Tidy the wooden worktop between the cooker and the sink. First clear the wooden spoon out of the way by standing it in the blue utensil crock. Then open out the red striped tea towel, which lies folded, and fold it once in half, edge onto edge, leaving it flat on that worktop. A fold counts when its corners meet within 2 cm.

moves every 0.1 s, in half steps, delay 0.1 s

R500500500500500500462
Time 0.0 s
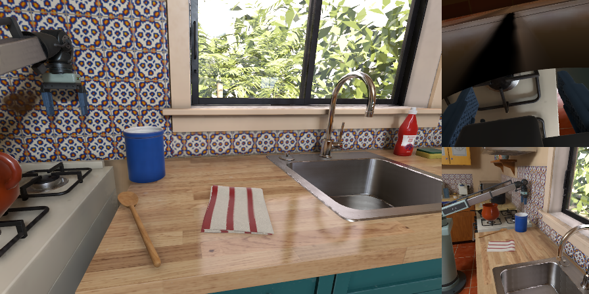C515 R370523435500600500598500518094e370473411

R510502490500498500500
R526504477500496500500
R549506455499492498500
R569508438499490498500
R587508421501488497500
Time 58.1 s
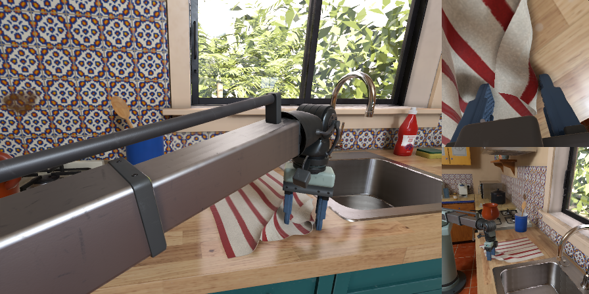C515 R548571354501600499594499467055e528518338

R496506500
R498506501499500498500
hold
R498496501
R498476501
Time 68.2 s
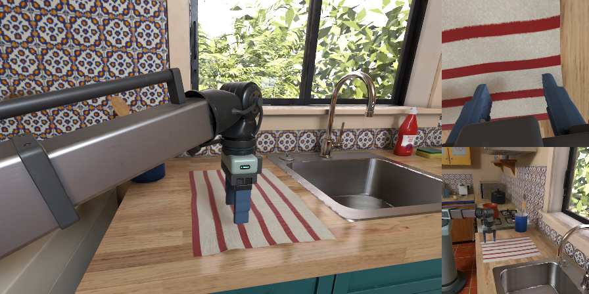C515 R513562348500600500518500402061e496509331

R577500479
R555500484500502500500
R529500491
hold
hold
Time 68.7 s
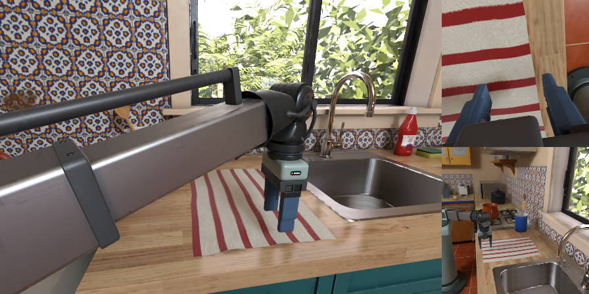C515 R531562343499600500516500401061e512509327

hold
hold
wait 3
R499514503
R499528503500502500500
R500538500502502499500
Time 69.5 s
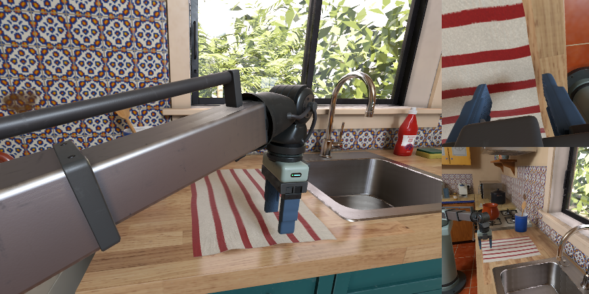C515 R531564343500600500516500401061e512510327

R502540499
R502534499
R501524502
R500512500
hold
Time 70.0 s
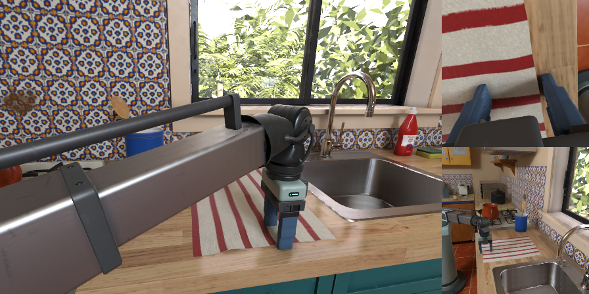C515 R531572344500600501515501401061e512518327

hold
hold
R500504500
hold
R500506500
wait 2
R499506503500500500460
R498506508500500500460
R498506513498500501460
R498506517
R499506514
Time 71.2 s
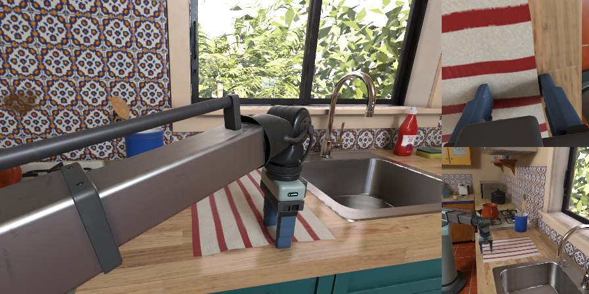C515 R530572345500600502515502401053e512518328

R497508511
R498506508
R500508504
R501508502499500498497
hold
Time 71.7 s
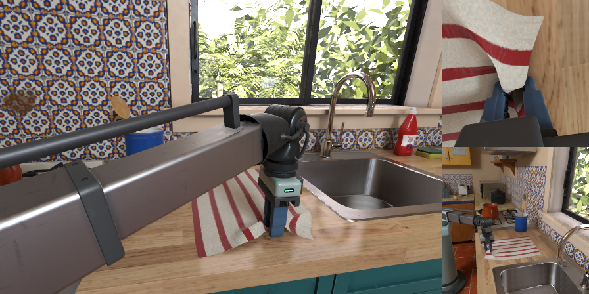C515 R530572348500600501515501401021e512518331

hold
R500508500498500501496
hold
hold
hold
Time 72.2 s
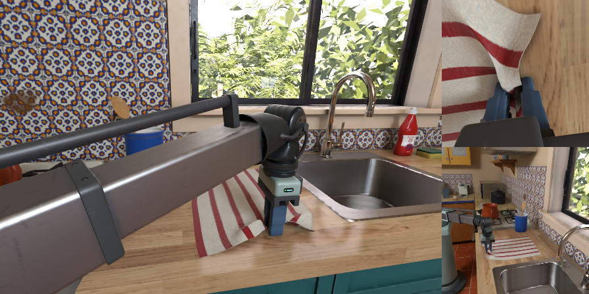C515 R530572348500600501515501401017e512518331

hold
R501508497500500500540
R502508495500500500540
R502506492498500501540
R502506487497500499540
R501508486499500498540
R502506487500500500535
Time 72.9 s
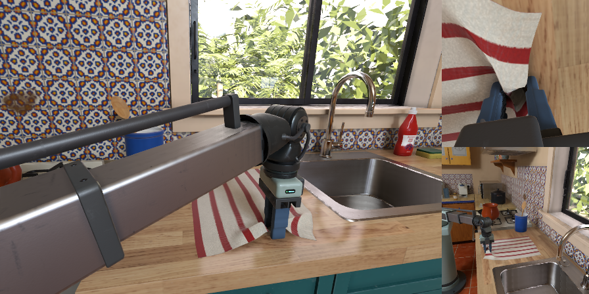C515 R530572346500600501515501401030e512518330

R502506487
R503506489
R501506490
R501508490
hold
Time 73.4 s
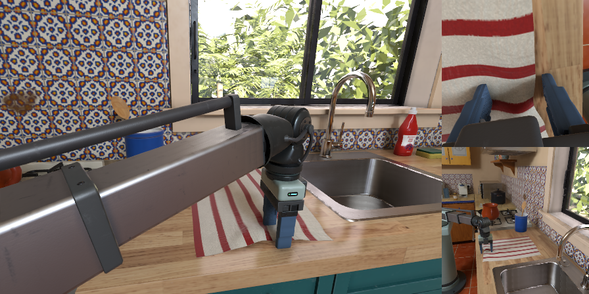C515 R531572344500600502515502401060e512518327

hold
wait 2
R499482498
R498458508
R486442546
R475446584
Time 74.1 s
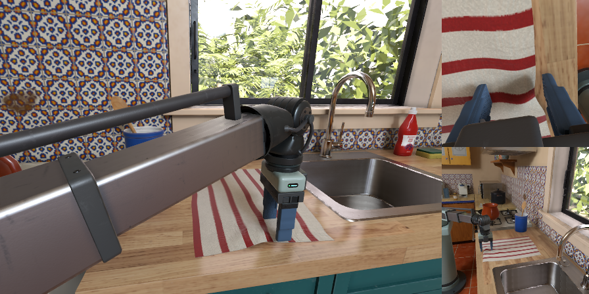C515 R530566345500600501515501401061e512515328

R464462618
R462480630497500499500
R456488640
R456490638
R458494637
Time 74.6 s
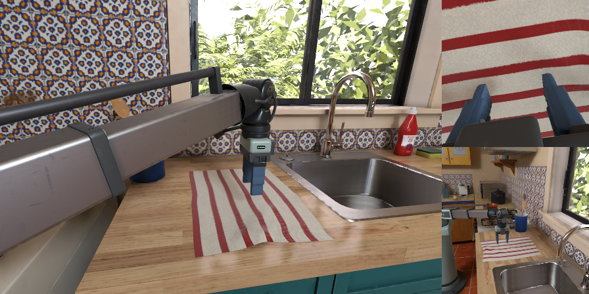C515 R520559377500600500515500401061e505507355

R459500638
R459504638
R458508637
R462514630
R466516617
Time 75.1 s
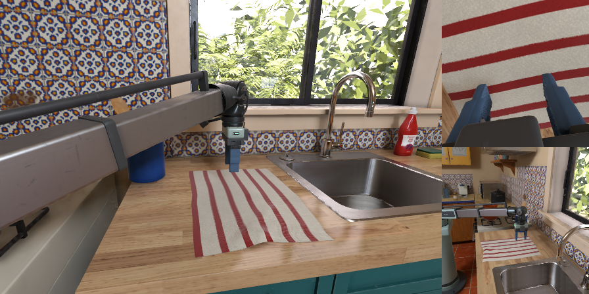C515 R509559412500600500515500401061e496506389

R473516592
R479512566
R491506534
R496502514
hold
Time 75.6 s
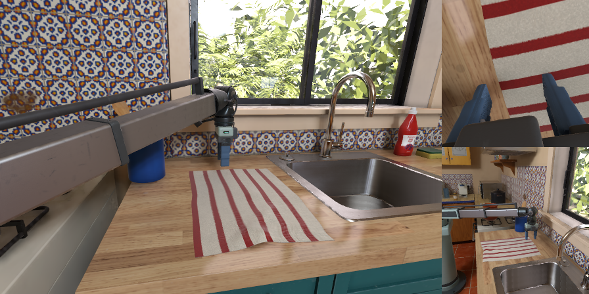C515 R504562430500600500515500401061e491509409

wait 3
R502500499
hold
R502500499
hold
hold
R498522501498500501500
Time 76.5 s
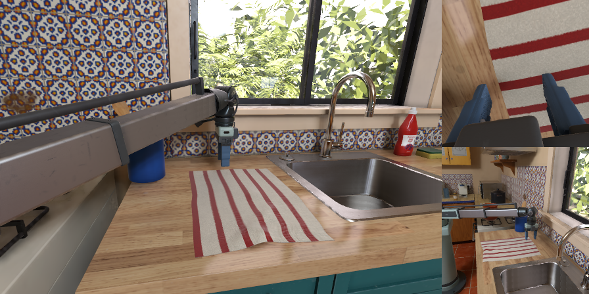C515 R504562430500600500515500401061e492509409

R497542499496500500500
R498550501
R498538501
R500522500
hold
